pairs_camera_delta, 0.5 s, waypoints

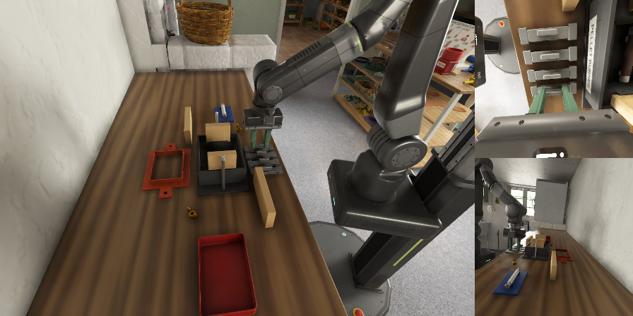R 71 -45 766, -4 74 67, -99 7 -13, 31. Base. Camera 502, 3 -75 -67

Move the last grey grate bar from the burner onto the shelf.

position x=+1 y=+0 z=+0 grip=+13 | base forward=+0 left=+0 turn_left=+0.0
